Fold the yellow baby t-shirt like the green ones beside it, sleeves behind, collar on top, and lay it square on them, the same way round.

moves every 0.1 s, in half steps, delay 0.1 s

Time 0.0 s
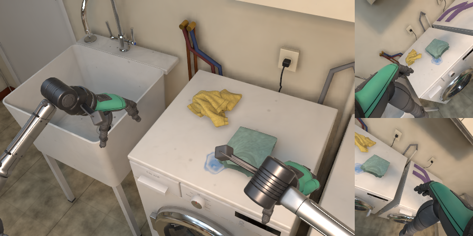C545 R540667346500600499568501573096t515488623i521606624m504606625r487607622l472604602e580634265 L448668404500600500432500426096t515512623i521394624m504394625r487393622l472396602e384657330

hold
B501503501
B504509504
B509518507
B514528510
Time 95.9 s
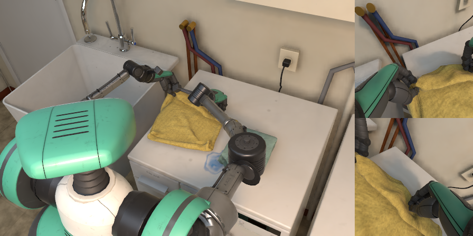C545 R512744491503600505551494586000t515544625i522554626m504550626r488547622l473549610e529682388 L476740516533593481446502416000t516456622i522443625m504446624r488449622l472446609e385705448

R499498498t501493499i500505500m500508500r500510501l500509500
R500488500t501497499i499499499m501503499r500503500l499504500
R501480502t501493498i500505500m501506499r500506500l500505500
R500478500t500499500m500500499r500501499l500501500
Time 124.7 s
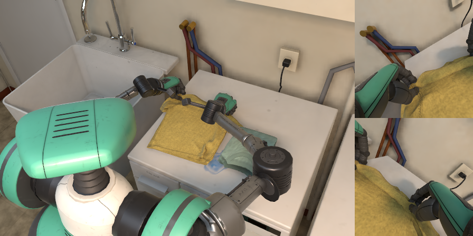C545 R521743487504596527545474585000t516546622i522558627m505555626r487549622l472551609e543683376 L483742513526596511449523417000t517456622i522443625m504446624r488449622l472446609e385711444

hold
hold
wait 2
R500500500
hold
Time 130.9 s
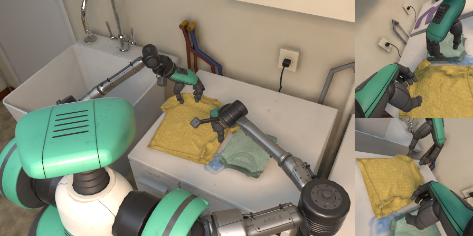C545 R513724440500600500481500598035t515522624i521572625m504571626r487572621l472574609e561672342 L497712475499600499401499485036t515478624i521428625m504428625r487427622l472426609e399696452

R472534477500492500500t500501500 L580522497501506497500
R472536479500490500500m500499500 L578522495501506497500
R473534480500490500500t500505499i500498499m500498499 L569524495502506499500
R476534483500490500500t499500500i500499500m500499500r500499500l500499500 L560524494502506499500
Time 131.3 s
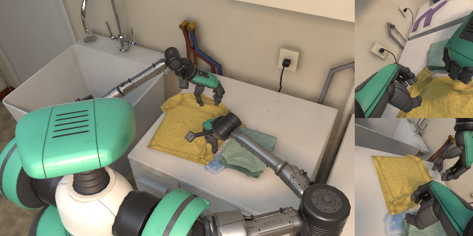C545 R508730435500600500475500597033t515523624i521571625m504571626r487571621l472573609e561675341 L512716474500600499401500489036t515478624i521428625m504428625r487427622l472426609e411695450

R480530486500490500500t500504500i500498500m500499500 L554526494
R483526489500492500500t500500501i500500501r500499500 L548528492
R488518492501492502500t500503500i500499500m500499500l501499500 L545528493
R492510495500492500500t500499500 L540530493
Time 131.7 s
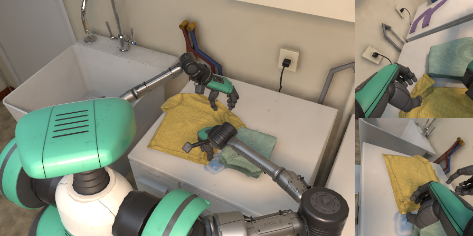C545 R504736433500600500469500595029t515525625i521570625m504569625r487570621l472573609e561677341 L523722473500600500400500491036t515478624i521428625m504428625r487427622l472426609e422694447

R497504497500494500500 L536534492
L533536491
L531538492
L527536492
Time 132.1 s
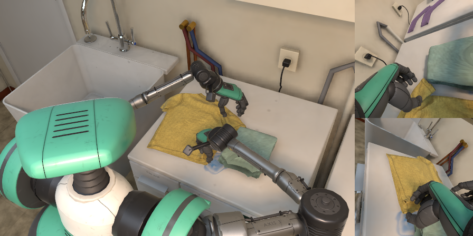C545 R504737432500600500466500594029t515525624i521569625m504569625r487570621l473572609e561678341 L532730471500600500400500491036t515478624i521428625m504428625r487427622l472426609e430695442

L515524494
Rm500501500
hold
hold
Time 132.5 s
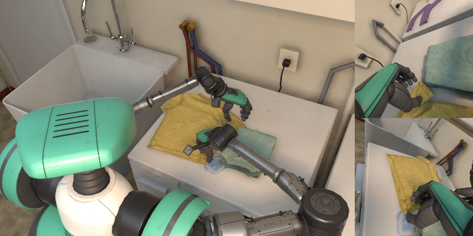C545 R504737432500600500466500594029t515525624i521569625m504569625r487570621l473572609e561678341 L534734471500600500400500491036t515478624i521428625m504428625r487427622l472426609e432696441

R497504503 L504510500i500501500
R496510506m500499500r500499500 L508518503r500501500l500501500
R497512508 L508522503t501495500i500503500m500501500
R498510507 L506520504t500499500i500501500
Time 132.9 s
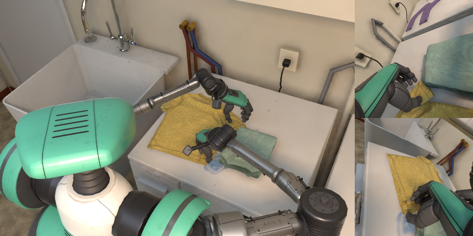C545 R503739433500600500466500594029t515525624i521569625m504569625r487570621l473572609e561678342 L535736471500600500400500491035t515478624i521428625m504428625r487427622l472426609e433696440

R498510505 L505518502t501496500i500503500r500501500
R497510503 L503514501t500501500i500499500m500501500
R498508501 L501512502i500499500
R499508498 L501512502
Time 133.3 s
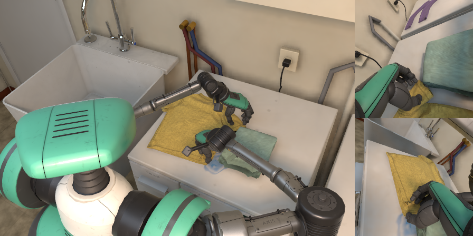C545 R503741434500600500466500594029t515525624i521569625m504569625r487569621l473572609e561680343 L536740472500600500400500491032t515476624i521430625m504429625r487429621l472426609e435696438

R500508500 L500510500
R500508500 L499508498
R500508500 L500506500
R500506500 L500506500
